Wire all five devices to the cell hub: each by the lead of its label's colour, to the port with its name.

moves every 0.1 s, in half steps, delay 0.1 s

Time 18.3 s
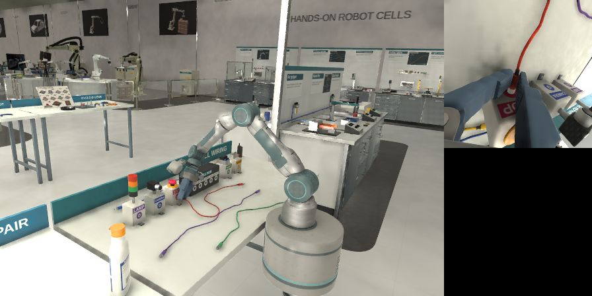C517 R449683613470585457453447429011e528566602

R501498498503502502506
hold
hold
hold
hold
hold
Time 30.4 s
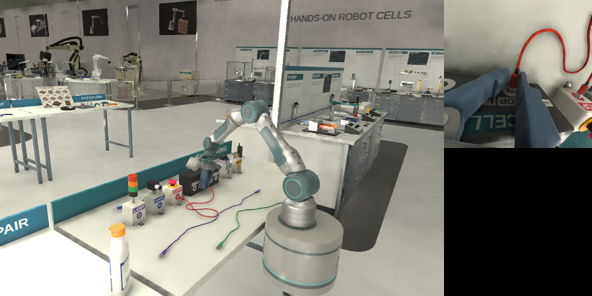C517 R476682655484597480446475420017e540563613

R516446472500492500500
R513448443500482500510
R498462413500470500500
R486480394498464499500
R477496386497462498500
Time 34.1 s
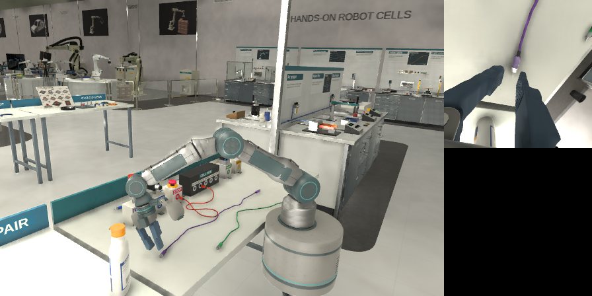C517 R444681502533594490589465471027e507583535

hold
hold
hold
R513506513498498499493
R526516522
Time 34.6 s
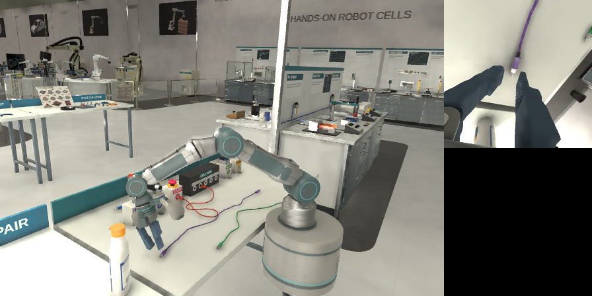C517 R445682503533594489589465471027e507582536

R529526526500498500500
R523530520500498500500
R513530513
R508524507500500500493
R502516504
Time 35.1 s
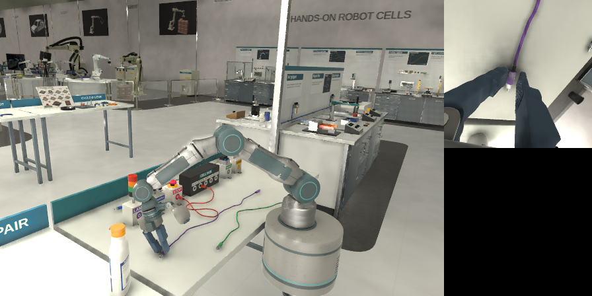C517 R449689507534594489589465473013e507581537

R502510501
R501508503
R499508502
hold
hold
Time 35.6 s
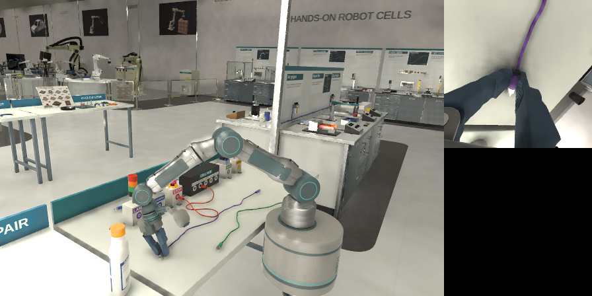C517 R449692507533594489590465472013e506583537

R502500501500500500494
R502500501500500500494
R502500501500500500494
hold
hold
hold
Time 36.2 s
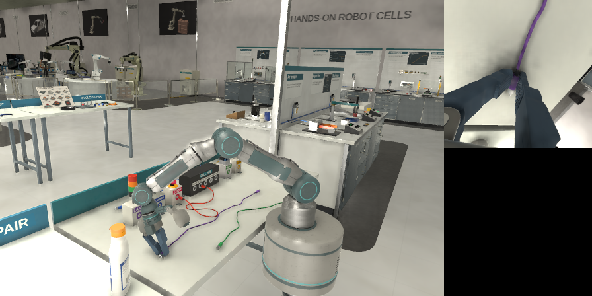C517 R449692507534594489589465473011e506583537

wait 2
R502490501
R502478501
R501460503502508504500
R499450506502520508500
R493450517505534512500
R486458527507542516500
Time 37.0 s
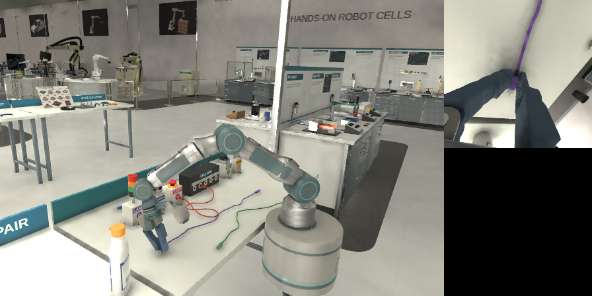C517 R448683509527595487587470460011e510576539

R480468537510550518500
R474474545512552519500
R472480551515554518500
R471486553518554517500
R473490554519554516500
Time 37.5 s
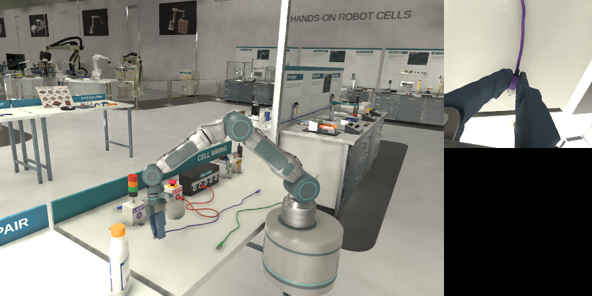C517 R441678519509599489566486426011e517566545

R475492555520554514500
R474494556521556512500
R474496556523556509500
R474500556522554506500
R475500555523554504500
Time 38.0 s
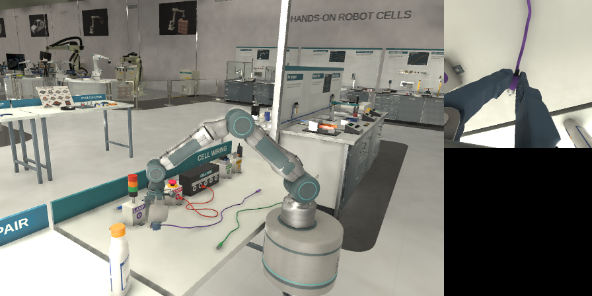C517 R434677533498600506523506403011e516567546

R478504557524554503500
R479506555525554501500
R480514553523554500500
R481516552523554497500
R481518547522552494500
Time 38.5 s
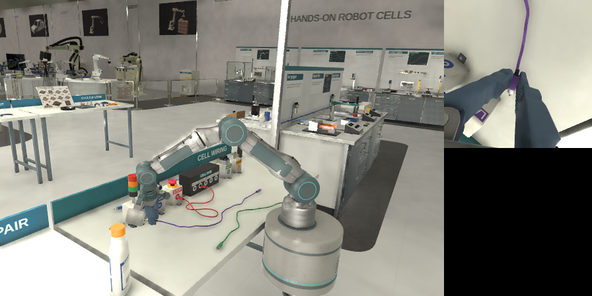C517 R427681548508596527471528408011e507578546

R480516542519546495500
R478514533515534495500
R479510527509522496500
R488506516
hold
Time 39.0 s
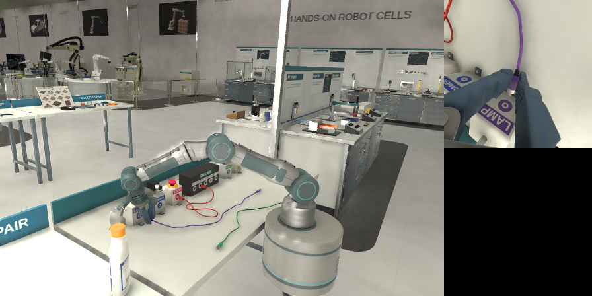C517 R421685556520592533449539423011e498595548

hold
hold
hold
hold
hold
hold
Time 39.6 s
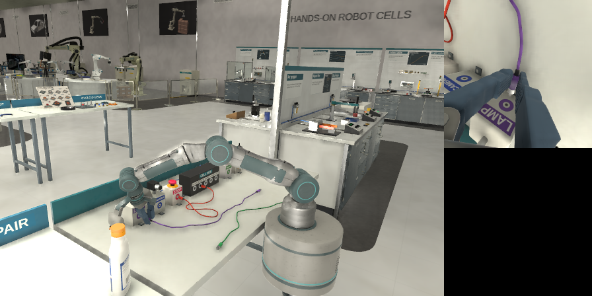C517 R421685556520592534450539423011e498594547

hold
R491496507502502501500
R482496515
R478498517
R485498514
R489496510499500502500
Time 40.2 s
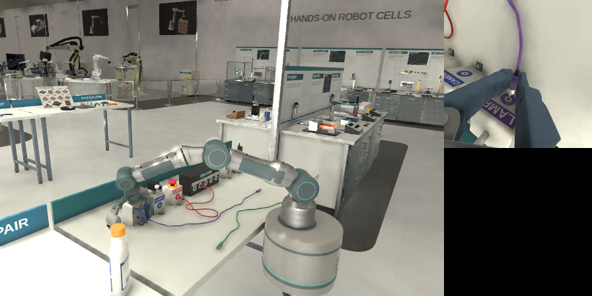C517 R417684558520592534449539424011e495600549

R495496509
R495496509
R495498509
R492498509
R490498513
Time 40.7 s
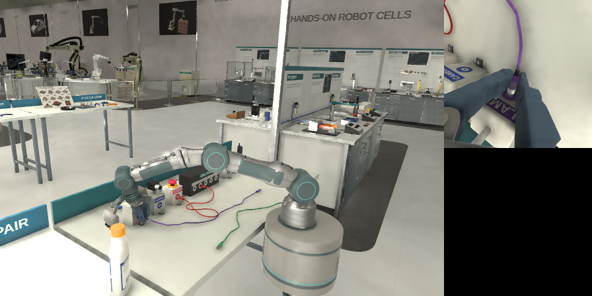C517 R415685560520592533449539424011e494603550

R490496513
R489498514
hold
R496498511502498504500
hold
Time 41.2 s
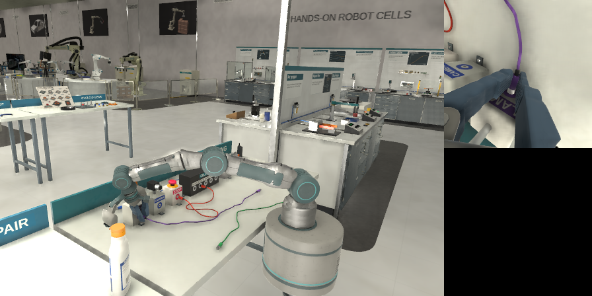C517 R414684560520592533449539424011e493607550

hold
R498498503501500503510
R500498500501500503506
R503498499
hold
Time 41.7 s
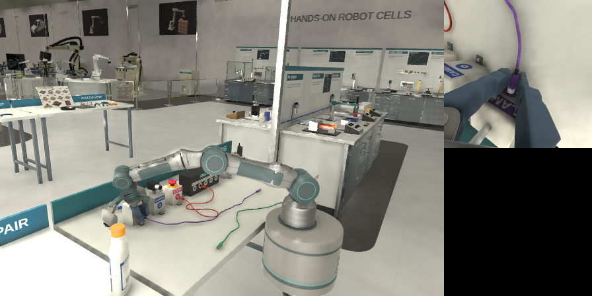C517 R413685561520592534448539424019e493605550

hold
R505494499
hold
hold
hold
hold
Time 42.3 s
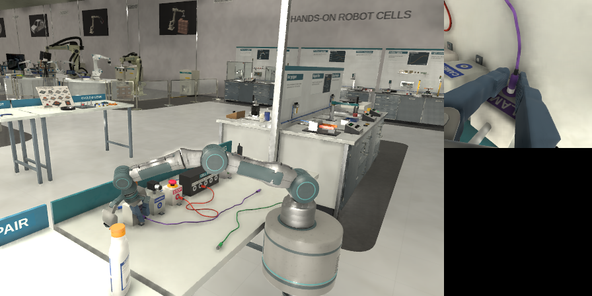C517 R414685560519592534448539424018e494604550

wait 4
R505480491
R509462485
R530446488498506503500
R560446501495514504510
R587460519491522507500
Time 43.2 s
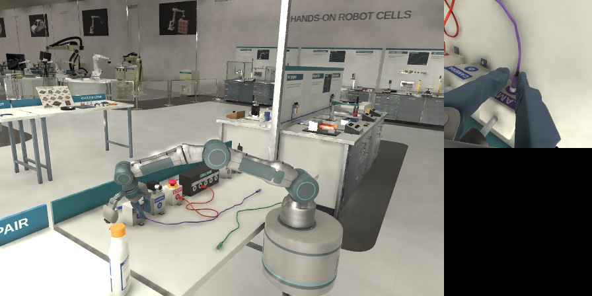C517 R421675558519593531443536426019e499592550

R603480533490526506500
R608494541489528507500
R609496544490530508500
R609498544490530508500
R608498545490528508500
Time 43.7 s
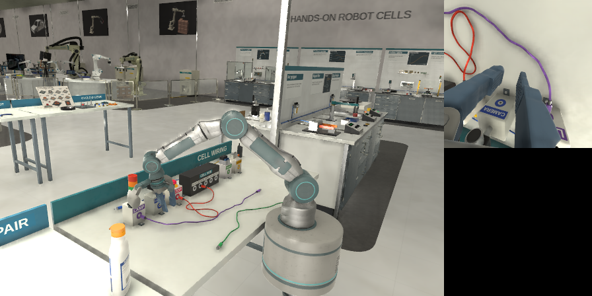C517 R445674568518596519425526439028e516565559

R603500549492528509500
R600498555492530509500
R596500561492530509500
R593498567494528510500
R587500573495528509500
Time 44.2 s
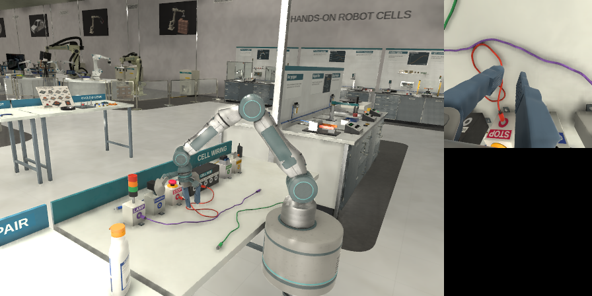C517 R470675583512599508410514459028e535550568

R582498577497528510500
R579500582497528510500
R579498582496528511500
R579498582497528512500
R578498581498528511500
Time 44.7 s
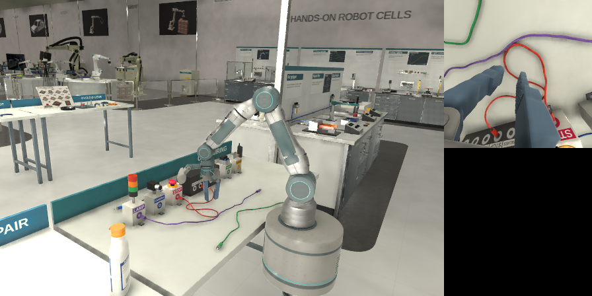C517 R492675605502600501401502485028e550543577

R578500581500528512500
R577500583500530512500
R577500583500530512500
R577500583501528510500
R577500583503528511500
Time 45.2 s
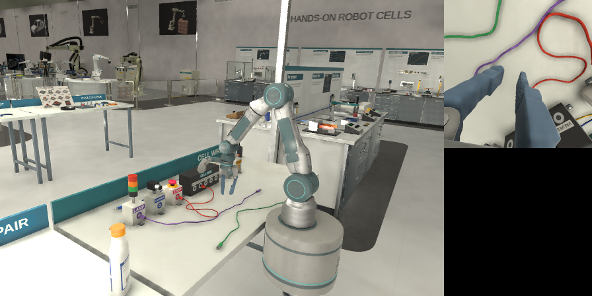C517 R509676625492600501401492509028e563540584

R578498581505528512500
R580498580505528512500
R581500578505528512500
R581500578506528510500
R583500575506528510500
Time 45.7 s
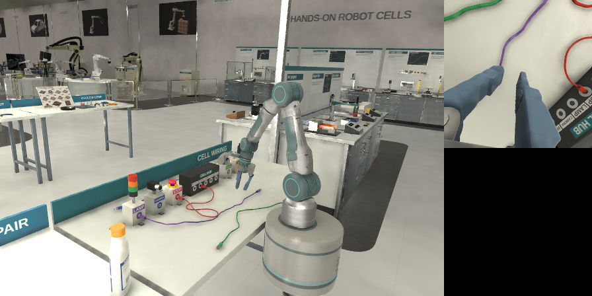C517 R530676646481598507408480533028e573539590

R584500573506528510500
R587500573506528510500
R587500573507528509500
R587500570507528509500
R576504564508526507500
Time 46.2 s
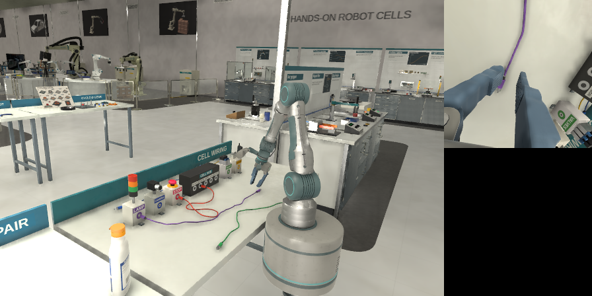C517 R552676665475595516421470554028e582540597

R563510554508522507500
R542520534505514503500
R525526517503508502500
R509518505
hold
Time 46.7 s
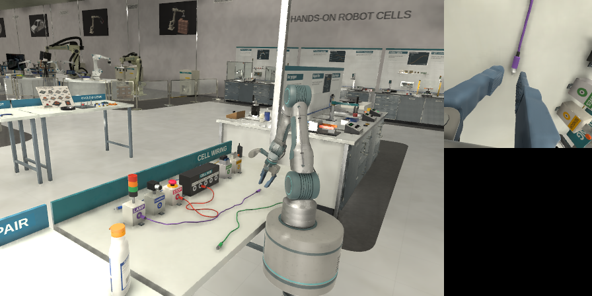C517 R562681673473594522429465562028e586543604

R499498497
hold
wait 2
R499498497
R496498495
hold
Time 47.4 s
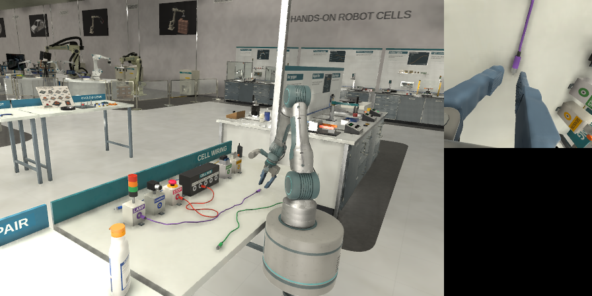C517 R562681673474594523429465562028e585543604

hold
hold
R486506492500500500493
R473516486500498500500
R470528484
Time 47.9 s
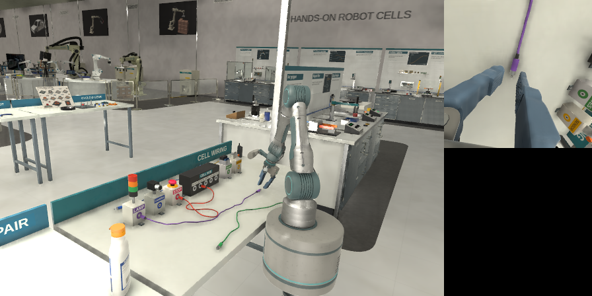C517 R559683672474594522429465561020e584543605

R475532487
R486530492
R496522495502500501493
R502516497
R503510495
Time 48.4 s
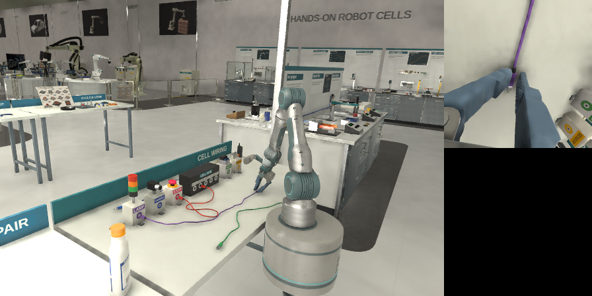C517 R555691670473594523429465561014e581547611

R503510495
R503508495
R502504497
R501500498500500500487
hold
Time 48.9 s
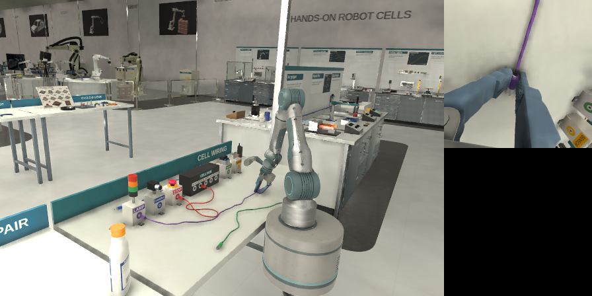C517 R556692670474594523429465561013e581547612

hold
hold
hold
hold
R501490498
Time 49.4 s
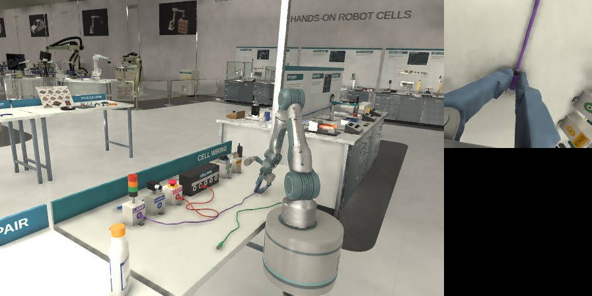C517 R556692670473594523429465561011e581547612

R499478497500498500500
R495458497500490500500
R488446493498480499500
R471448490499468497500
R454458487499458497500
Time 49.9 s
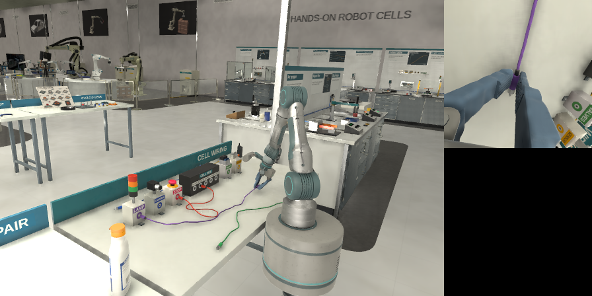C517 R553683669472594519421466551011e582543605

R437470484499450497500
R429474483499444497500
R424482483499442497500
R424488483499444497500
R423492480498444499500
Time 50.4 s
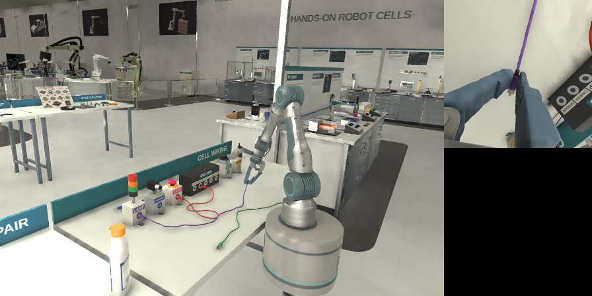C517 R535677666470595504405470508011e575544604

R423494480498444499500
R423496480501444498500
R424500483501444498500
R425502481501444498500
R427506482501444498500
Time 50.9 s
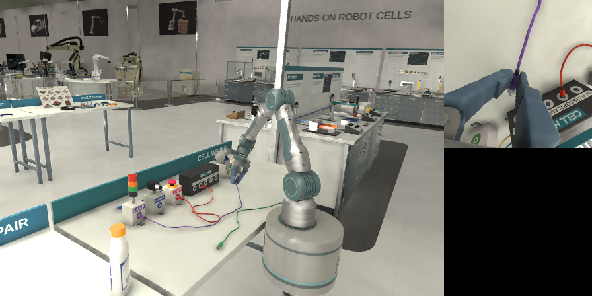C517 R513678661475596489414473457011e564549609

R427510482503444499500
R428512485503446499500
R434516489503450499500
R440516495502454501500
R451514504502466501500
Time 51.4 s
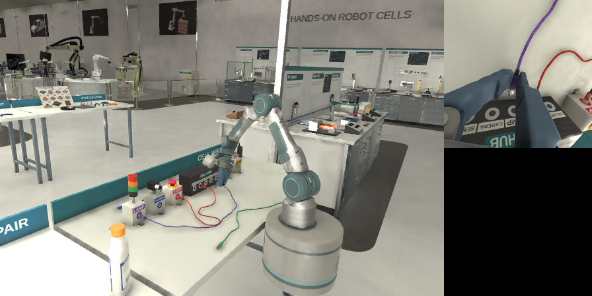C517 R497682659483597482439475425011e551557613

R462510510500480500500
R479506508500492500500
hold
hold
hold
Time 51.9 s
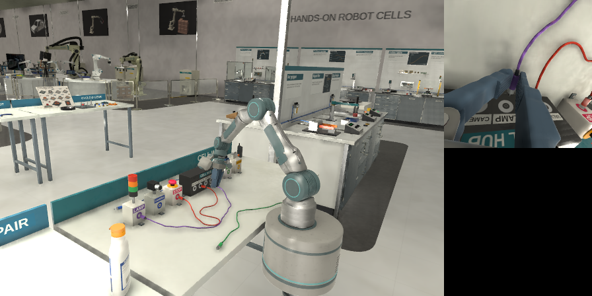C517 R491684660484597481446475419011e547560616

hold
hold
hold
hold
hold
hold
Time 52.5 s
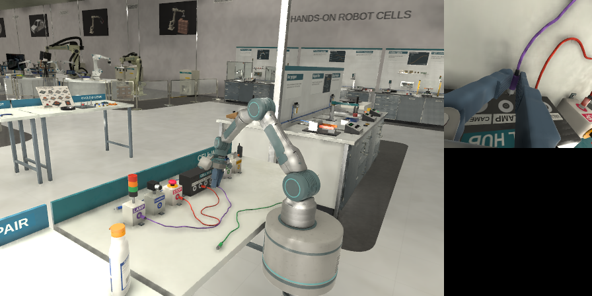C517 R491684660484597481446475419011e547560616

R490496506
R480494514
R476496516
R481498512
R486498508502500501500
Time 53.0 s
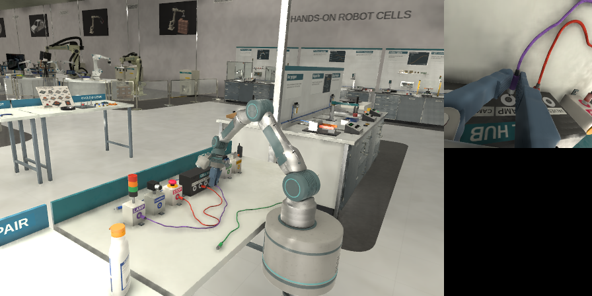C517 R487683664485597480446475419011e545563617

R491496504
R492496502
R491496504
R490498506
R488496509
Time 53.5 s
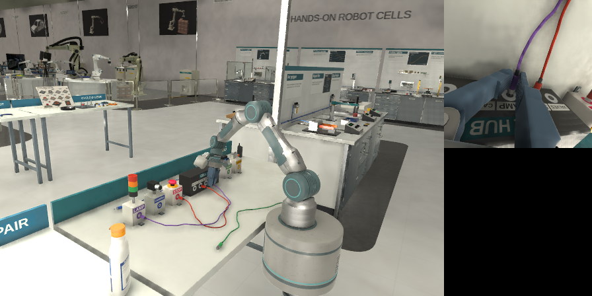C517 R484683665485597480446475419011e544565618

R485496510
R488496509
hold
R492496505502500504500
hold
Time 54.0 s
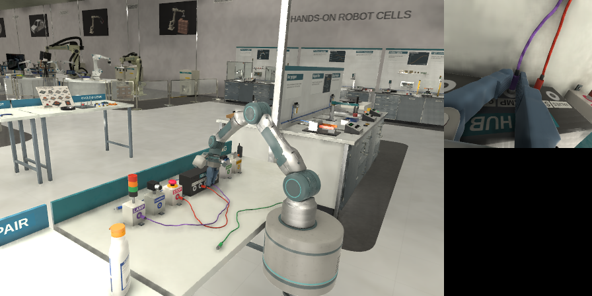C517 R484683666485597480446475419011e543566619

hold
R497496501503500502510
R499496497503500502506
R500496496
hold
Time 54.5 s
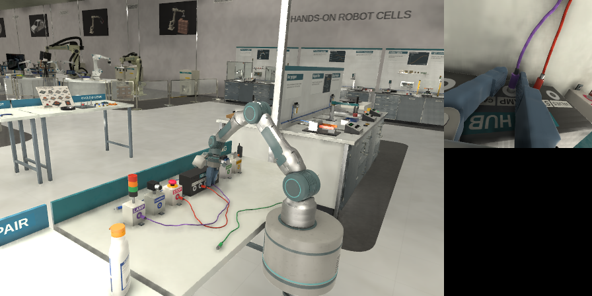C517 R483684666484597481447476419017e543565618

hold
hold
hold
hold
R507478500
R515460495
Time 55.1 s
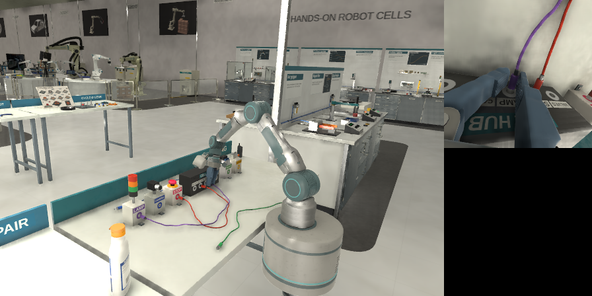C517 R484682666484597481447475419017e544564618

R522446474500492500500
R526448444498482499510
R522462411497470501500
R516482391497464501500
R511494383497462501500
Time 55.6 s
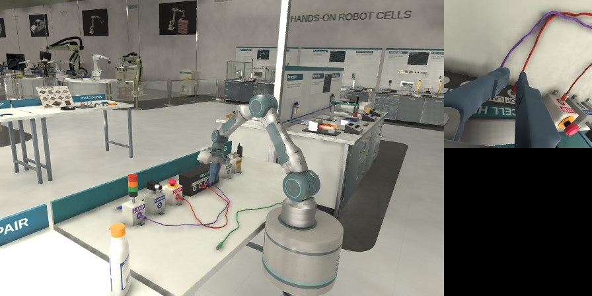C517 R489673650487597478462475411017e549554607

R509498382497462498500
R510500381496462500500
R510502381496462500500
R509500382496460500500
R509500382497460498500
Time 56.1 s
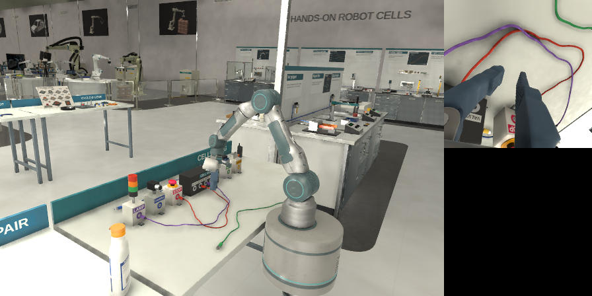C517 R491673620495596473494473404027e550548594

R509500382497462498500
R509500382497462498500
R511500383496462500500
R511502383496462500500
R510502385497462498500
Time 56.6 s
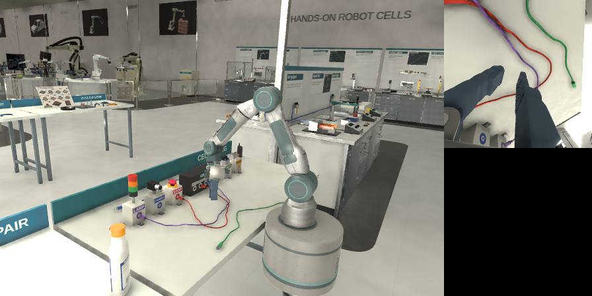C517 R494674591506596472526471408027e549544581

R508500384497462498500
R508500384495462497500
R510500385495462497500
R510502385497462498500
R510502385497462498500
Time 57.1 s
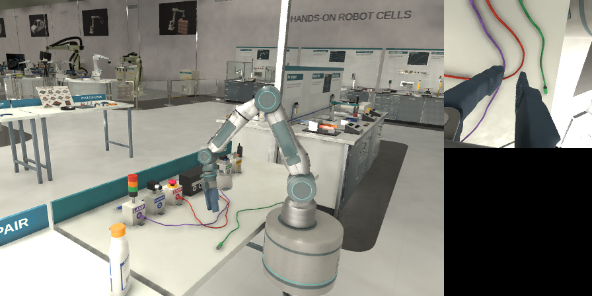C517 R496675561518595474555469423027e547543568

R510500385497460498500
R509500387497462498500
R509502387497462498500
R508504388497464498500
R508506400497466498500
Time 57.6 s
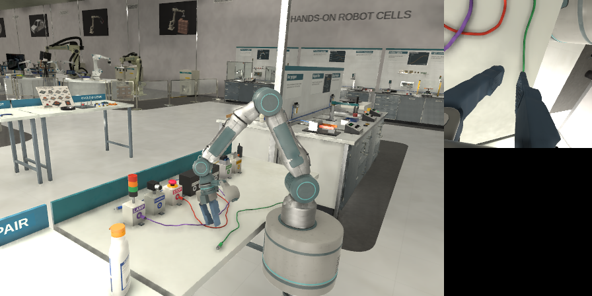C517 R498676532528594482577467446027e544545554

R505512417497472498500
R505520445497482498500
R502526469498490499500
R502518489
hold
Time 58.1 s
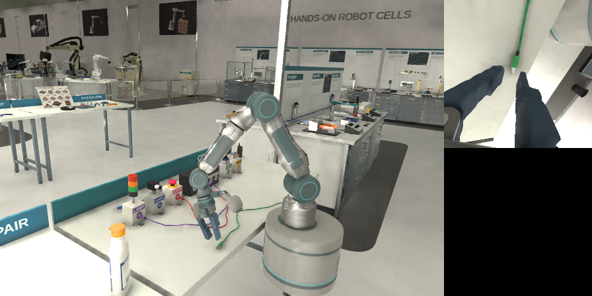C517 R499681519532594486584465459027e538549546

hold
hold
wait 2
R505498503
hold
hold
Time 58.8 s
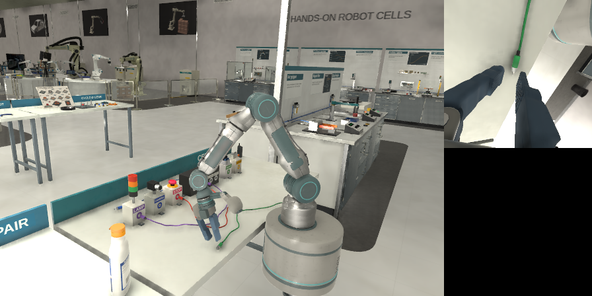C517 R499681520531594485584465459027e539548546

hold
R514508511499498502493
R527520521499494502500
R531528526
R526532520500496500500
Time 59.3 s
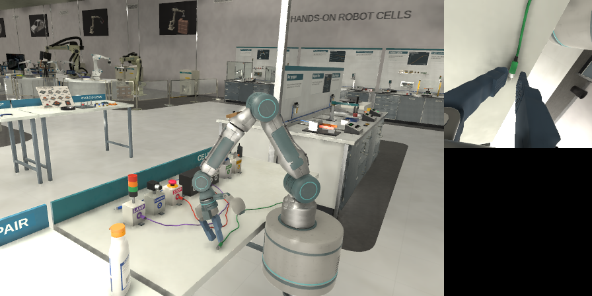C517 R503685523531594485585466461020e538548547

R516530512
R509526505500498500493
R503518502
R501512503
R499508502
